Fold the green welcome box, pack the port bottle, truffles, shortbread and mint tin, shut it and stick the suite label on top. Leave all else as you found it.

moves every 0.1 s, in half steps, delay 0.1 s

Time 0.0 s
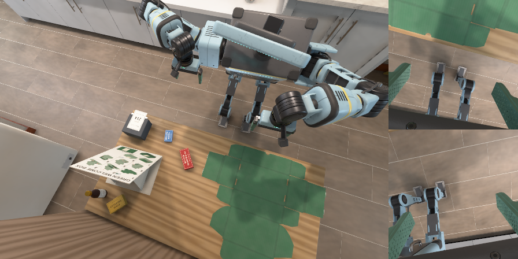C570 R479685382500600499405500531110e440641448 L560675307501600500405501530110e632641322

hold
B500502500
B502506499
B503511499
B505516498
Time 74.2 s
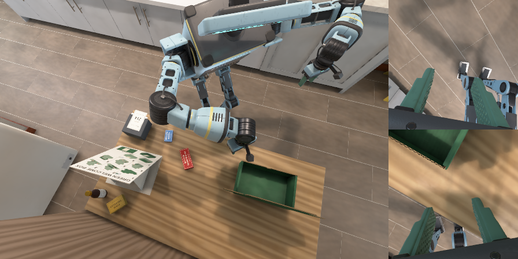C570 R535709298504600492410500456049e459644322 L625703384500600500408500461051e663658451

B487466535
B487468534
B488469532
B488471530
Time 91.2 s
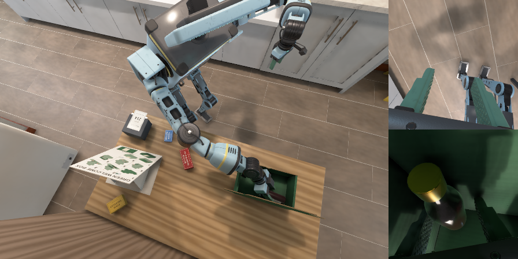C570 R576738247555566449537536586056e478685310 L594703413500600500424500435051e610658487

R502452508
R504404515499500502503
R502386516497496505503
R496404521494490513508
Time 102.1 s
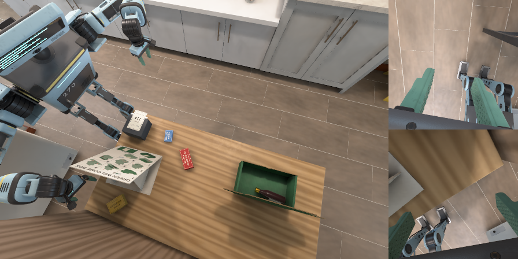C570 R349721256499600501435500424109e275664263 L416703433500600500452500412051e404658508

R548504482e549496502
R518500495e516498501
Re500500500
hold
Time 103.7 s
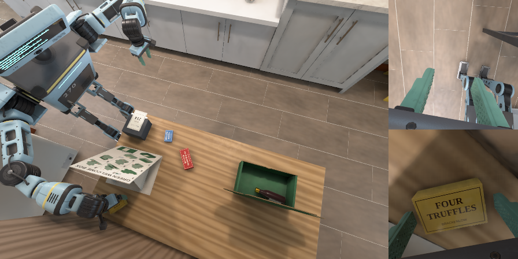C570 R381739239499600500415500448104e312672269 L416703432500600500452500412051e405658508

R499508502
R500500500
R500500500500500500460
R500500500500500500460
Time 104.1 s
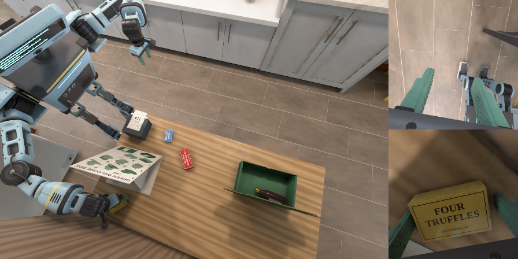C570 R381742239500600500415500448104e312673270 L416703433500600500452500412051e405658508

R500500500500500500460
R500500500500500500460
R500500500500500500490
R500500500500500500490
R500500500500500500490
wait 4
R493464507500498500500
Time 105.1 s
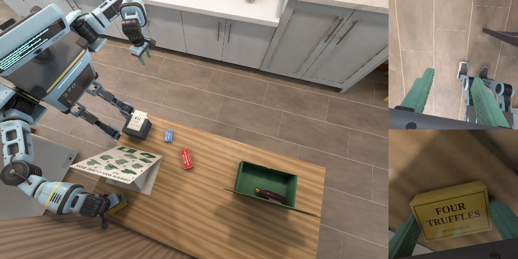C570 R381742239500600500415500448083e312673270 L416703433500600500452500412051e405658508

R482430517500496500500
R461426529500492500500
R443442539502486501500
R432458541502482501500
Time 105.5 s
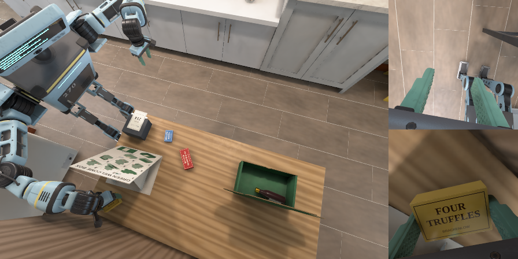C570 R378732241500600499416500446083e304667267 L416703433500600500452500412051e405658508

R426470539502478501500
R420478538502476501500
R416482535503476499500
R415484534502476501500
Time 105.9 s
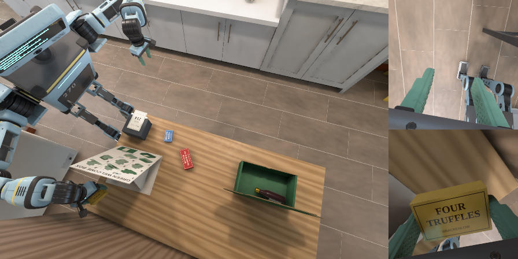C570 R363724250500600499425500434083e285664263 L416703433500600500452500412051e404658508

R415486534502478501500
R416486535502480501500
R420484538500480500500
R426478547500482500500
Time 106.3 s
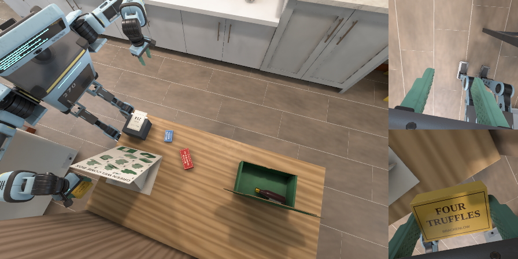C570 R345721258500600500437500422083e266666264 L416703433500600500452500412051e404658508

R433472554502488501500
R438468560502490501500
R442466562502490501500
R442466562501490503500
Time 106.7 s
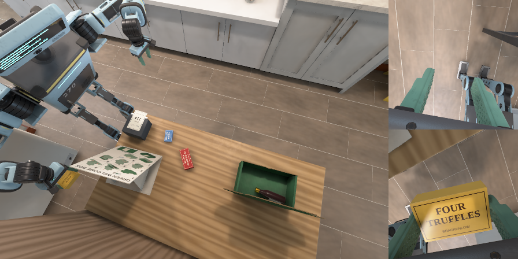C570 R329716269501600499446500416083e251669268 L416703433500600500452500412051e404658508

R445468557501492503500
R467480535502496501500
R488494514502498501500
hold
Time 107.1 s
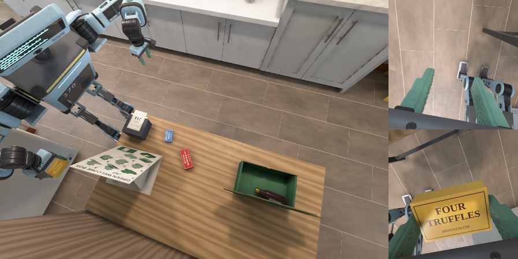C570 R317708282500600499452499412083e243670271 L416703433500600500452500412051e405658508

hold
hold
B500502499
B501505498
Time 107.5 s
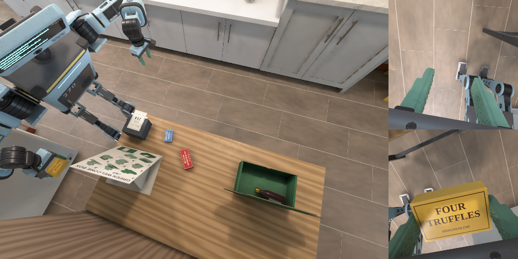C570 R317708282500600500452500412083e243670271 L416703433500600500452500412051e405658508

B501508497
R502498501 B501511495
B502515494
B502518493
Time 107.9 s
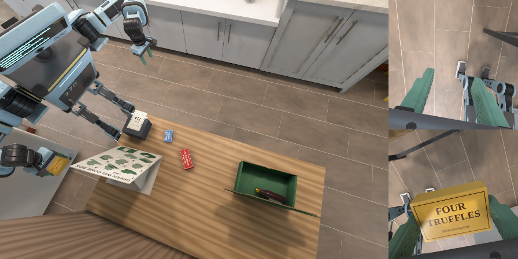C570 R318709285500600500451500413083e243670274 L418703434500600500451500413051e407658510

B502521491
B503524490
B503526489
B504528488
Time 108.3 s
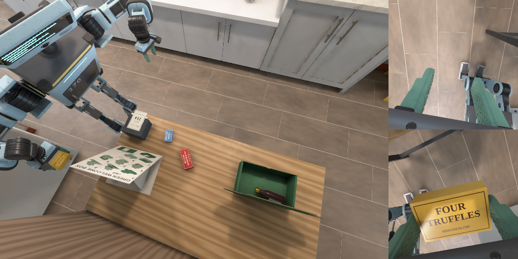C570 R320708291500600500449500414083e245670283 L424703438500600500449500414051e415658514

B504531487
B504533487
B504535486
B504536485
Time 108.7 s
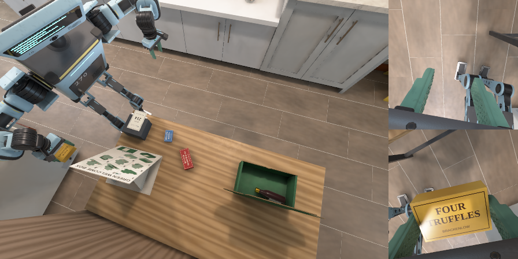C570 R323708301500600500446500416083e248670296 L433703444500600500445500416051e427658520

B505537484
B505537484
B505538484
B505539484
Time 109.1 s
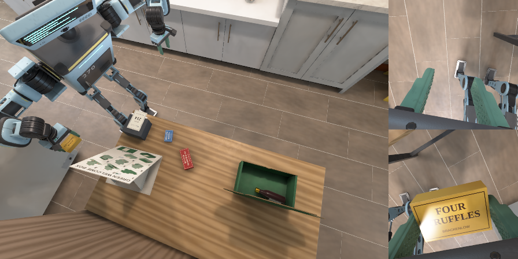C570 R327708313500600500442500419083e252670312 L444703451500600500442500419051e442658527

B505539484
B504538485
B504538485
B505537485
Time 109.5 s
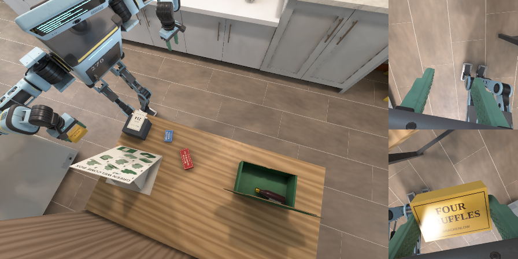C570 R332708324500600500438500421083e258670328 L454703456500600500438500421051e457658533

B505535485
B504533486
B504532487
B504530487
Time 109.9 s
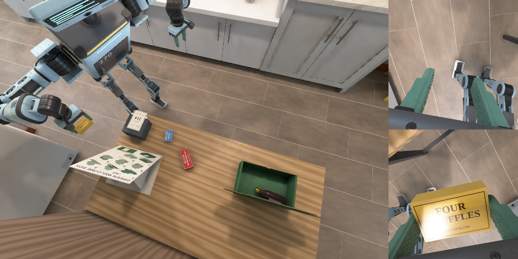C570 R338708337500600500435500424083e263670342 L467703463500600500434500425051e472658539

B503528488
B503526489
B503523491
B502520492
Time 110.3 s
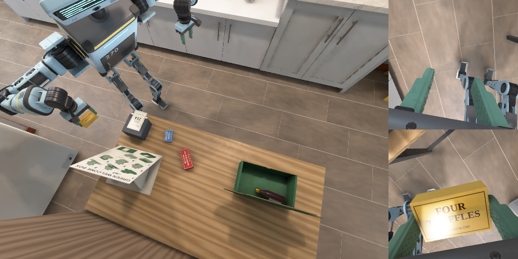C570 R343708346500600500432500427083e268670353 L476703467500600500431500427051e484658542

B502517493
B502513494
B501510496
B500507497
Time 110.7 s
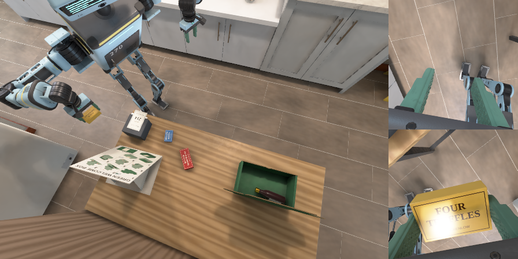C570 R346708351500600500430500428083e271670360 L482703469500600500430500429051e491658544

B500504498
hold
B501501500
B502503498
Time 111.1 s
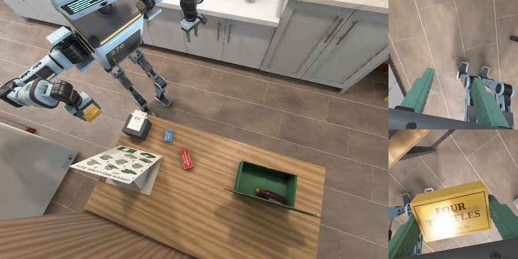C570 R347708352500600500430500429083e272670362 L483703469500600500429500429051e493658545

B503505497
B505507496
B506508495
B506509493
